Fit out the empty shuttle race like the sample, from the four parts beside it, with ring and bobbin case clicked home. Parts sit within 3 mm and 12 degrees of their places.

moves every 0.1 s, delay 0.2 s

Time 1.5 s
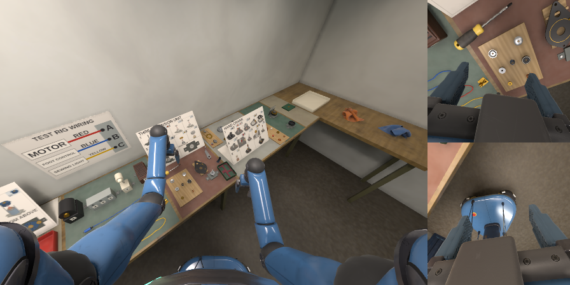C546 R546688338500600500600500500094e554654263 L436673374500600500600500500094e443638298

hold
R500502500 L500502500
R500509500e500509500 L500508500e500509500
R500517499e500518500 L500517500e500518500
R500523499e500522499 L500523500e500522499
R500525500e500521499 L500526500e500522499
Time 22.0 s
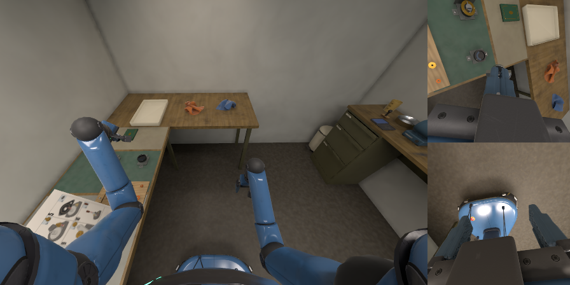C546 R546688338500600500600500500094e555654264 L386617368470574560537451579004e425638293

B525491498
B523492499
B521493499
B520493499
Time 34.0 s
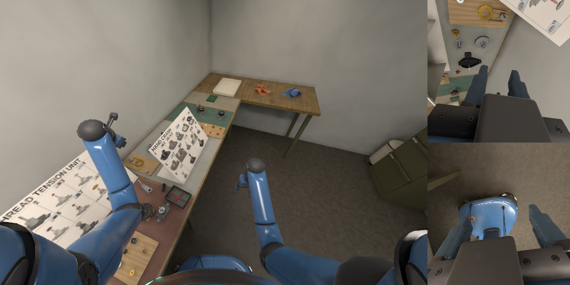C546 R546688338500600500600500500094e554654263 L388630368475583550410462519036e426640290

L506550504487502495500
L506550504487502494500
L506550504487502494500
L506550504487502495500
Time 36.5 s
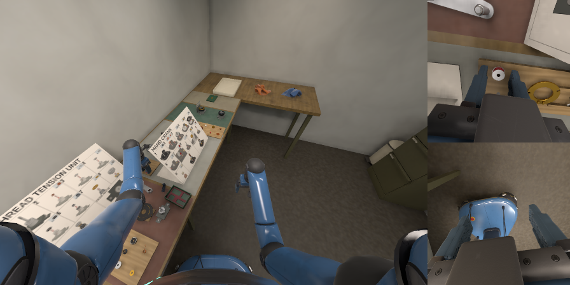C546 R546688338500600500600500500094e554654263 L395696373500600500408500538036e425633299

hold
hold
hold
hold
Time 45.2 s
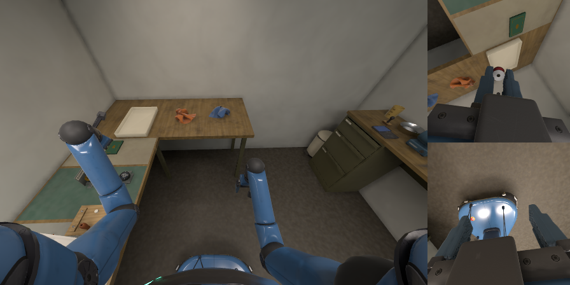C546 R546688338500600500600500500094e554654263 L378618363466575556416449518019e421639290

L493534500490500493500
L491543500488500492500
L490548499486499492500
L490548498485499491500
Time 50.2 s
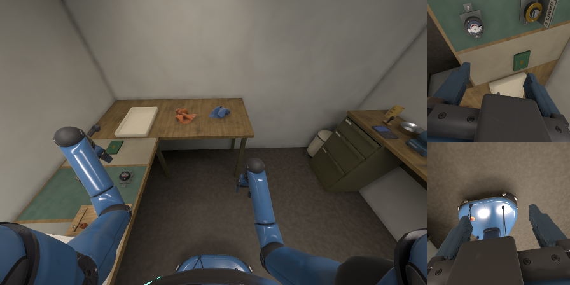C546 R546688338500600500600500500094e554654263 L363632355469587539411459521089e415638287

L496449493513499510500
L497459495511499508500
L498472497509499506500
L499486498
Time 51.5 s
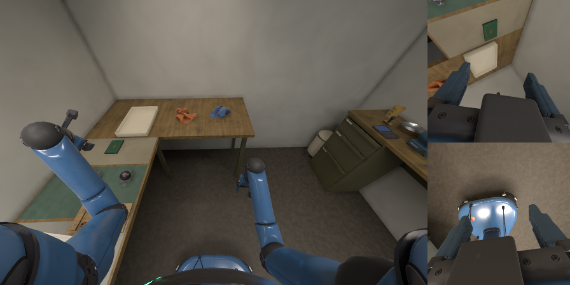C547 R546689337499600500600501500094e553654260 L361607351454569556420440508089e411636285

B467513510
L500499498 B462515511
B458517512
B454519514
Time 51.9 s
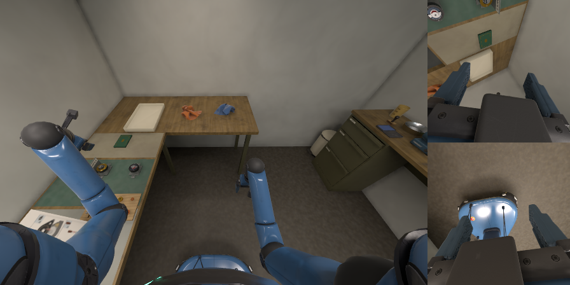C546 R546688338500600500600500500094e553654260 L361607352454569556420441507089e411636285

B450520516
B447521516
B445522516
B443523517
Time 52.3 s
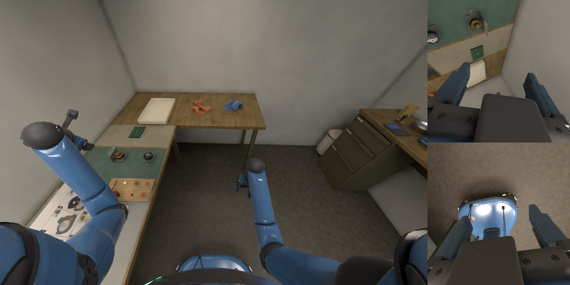C547 R546688338500600500600500500094e553654259 L361607352454569556420441507089e411636284

B442523518
B442523518
B443523517
B443523517
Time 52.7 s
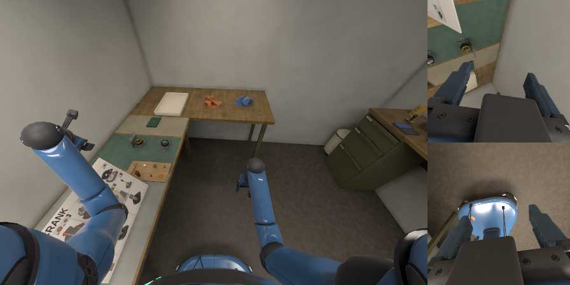C546 R546688338500600500600500500094e553654260 L361607352454569557420441507089e411636284

B445522517
B447521516
B450520515
B454518513
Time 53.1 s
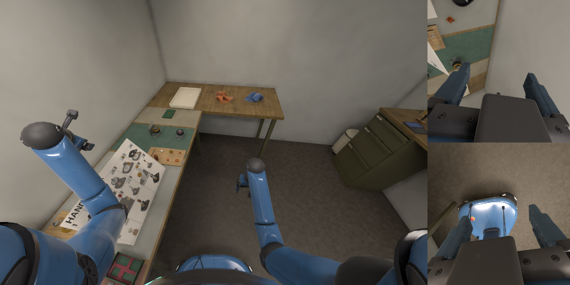C546 R546688338500600500600500500094e553654260 L361607352454569557420441507089e411636285

B459516512
B464515511
B469513510
B474511508
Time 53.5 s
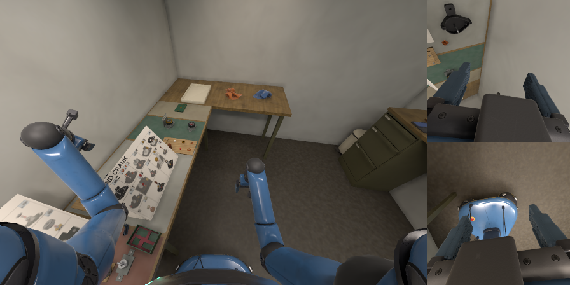C546 R546688338500600500600500500094e554655262 L361606352454569557420441507089e412636287

B480508506
B486506504
B492503503
hold
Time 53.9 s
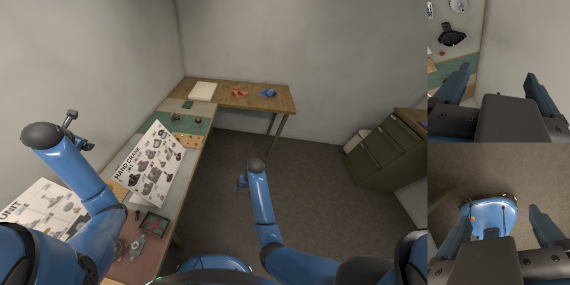C546 R546688338500600500600500500094e555655263 L361607352454569557420441507089e412636288

hold
hold
hold
hold
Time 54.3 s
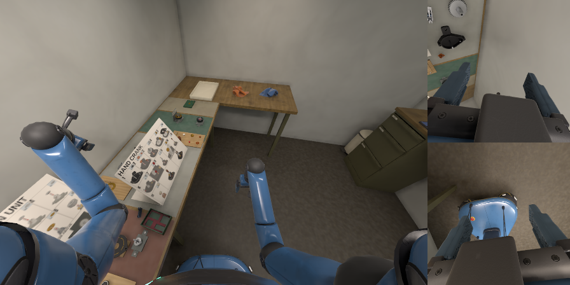C546 R546688338500600500600500500094e554654262 L361607352454569557420441507089e412636288

hold
hold
hold
hold
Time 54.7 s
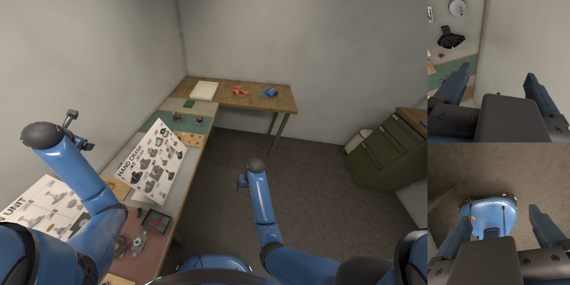C546 R546688338500600500600500500094e555654263 L361607352454569557420441507089e412636288

hold
L498511499497500498500
L496525498494500495500
L494538497492499493500
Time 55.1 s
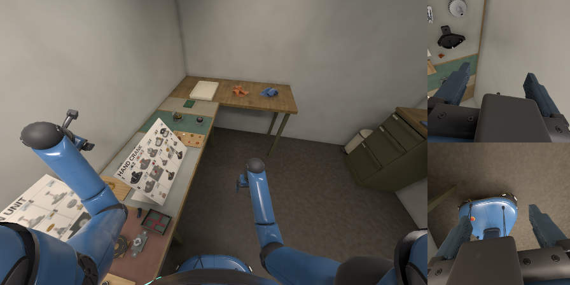C546 R546688338500600500600500500094e554654262 L361607352455569556420441508089e412636287

L492547496490499491500
L492551496489499490500
L492551497489499490500
L491551496489499491500
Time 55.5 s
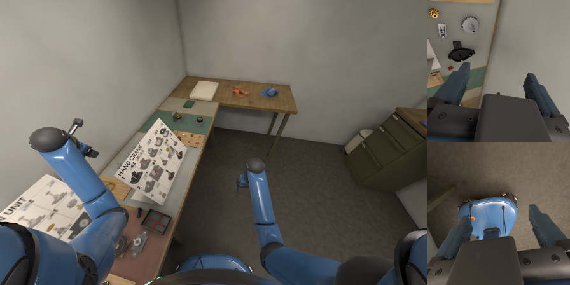C546 R546688338500600500600500500094e554654263 L358625351463581545413453514089e413639284

L491551496489499491500
L491551496489499491500
L491550496489499491500
L492550496489499491500
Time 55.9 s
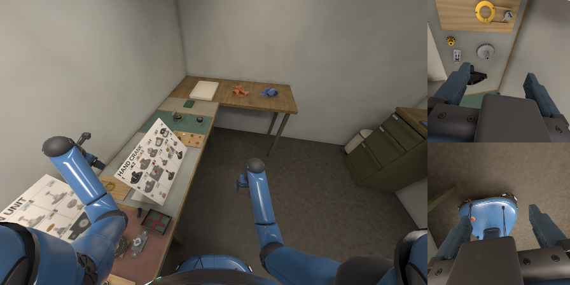C546 R546688338500600500600500500094e554654263 L354649349476592530407469519089e412639282

L494550496489499491500
L496549496489499491500
L498546496489499491500
L500536497491499493500
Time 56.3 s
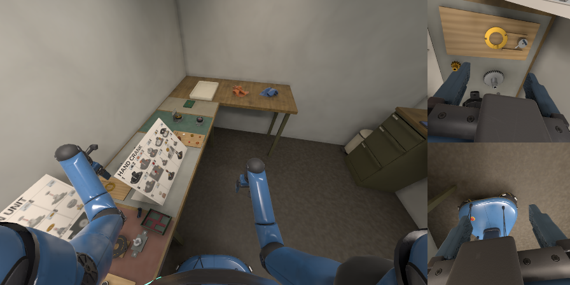C546 R546688338500600500600500500094e554654263 L351672347490599513403487522089e409636285

L501524498494499495500
L502511499497499497500
L501502499499500499500
hold
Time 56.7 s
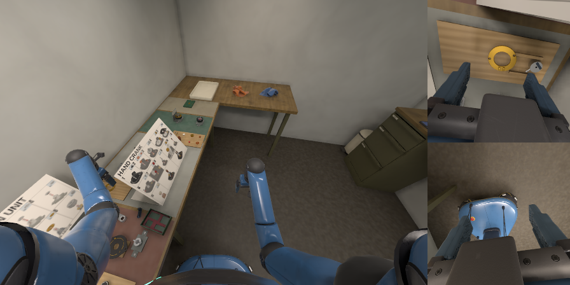C546 R546688338500600500600500500094e554654262 L351686346500600500402500521089e406632288

hold
L501508499500504500500
L501517498500508500500
L501520498500509500500
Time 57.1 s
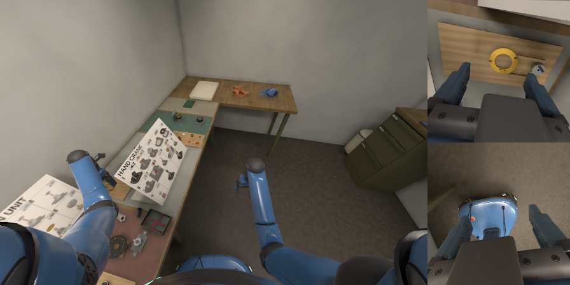C546 R546688338500600500600500500094e554654263 L350687346500600500403500522089e406632288

L500518498500508501500
L500515498500505501500
L501511499
L500508500
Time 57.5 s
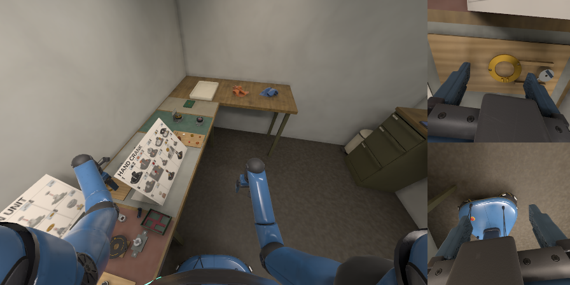C546 R546688338500600500600500500094e554654263 L351695345500600500406500534089e406633287

L500506500
L500504500
L500503500
hold
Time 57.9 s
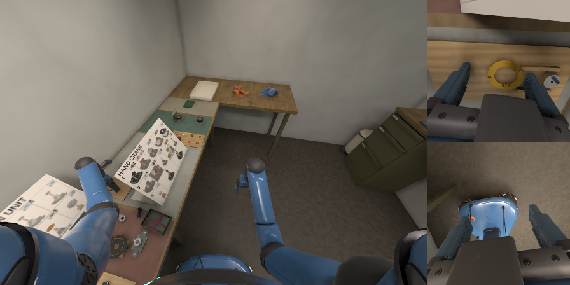C546 R546688338500600500600500500094e554654263 L351699345500600500406500535089e406633287

hold
hold
L500501500
L500499500
L500499500500500500473
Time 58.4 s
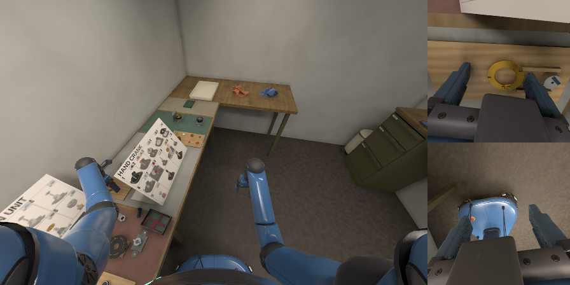C546 R546688338500600500600500500094e554654263 L351699345500600500406500535089e406632288

hold
hold
hold
hold
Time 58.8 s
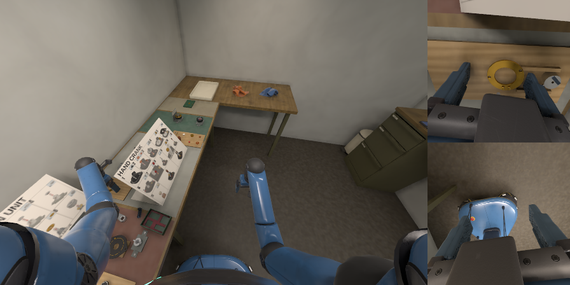C546 R546688338500600500600500500094e554654263 L351699345500600500406500535085e406632287

hold
L500500500500500500460
L500499500500500500460
L500499499500500500490
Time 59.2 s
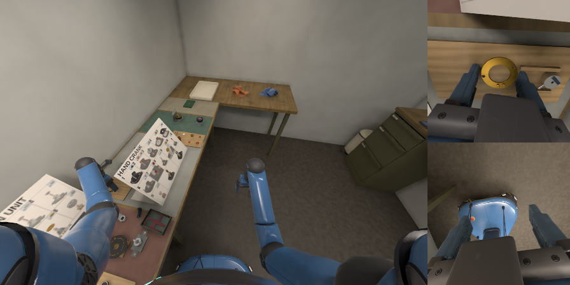C546 R546688338500600500600500500094e554654263 L351699345500600500406500535057e406632287

L500500500500500500490
L500500500500500500490
hold
hold
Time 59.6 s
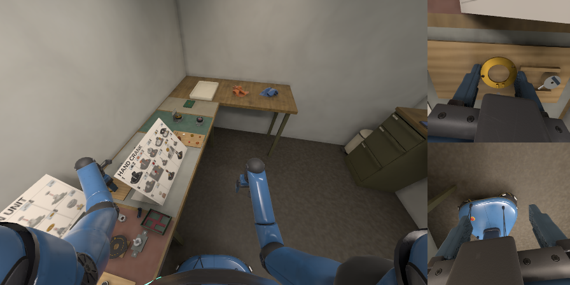C546 R546688338500600500600500500094e554654263 L351699345500600500406500535057e406632287

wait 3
L500491500
L500482500500501501500
L500473500502509502500
L500466500504519503500
L501462501505528506500
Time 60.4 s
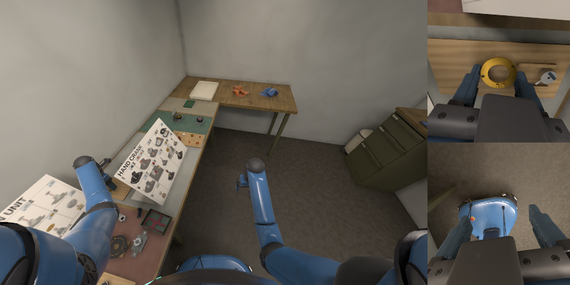C546 R546688338500600500600500500094e554654262 L351693345499600500407499537057e407634286

L501460502505535509500
L504460503505538510500
L506460504504538511500
L507460504503538513500
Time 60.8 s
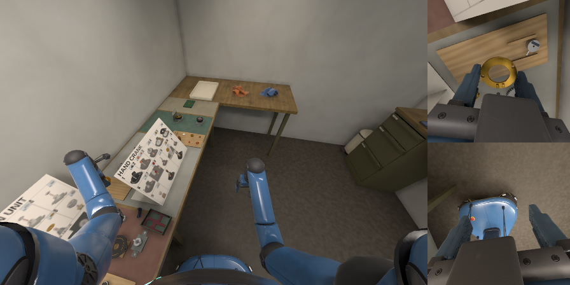C546 R546688338500600500600500500094e554654263 L351676346490599511435485574057e411638283

L507460504502538514500
L507460503501537516500
L507459503500537517500
L508460503499536518500
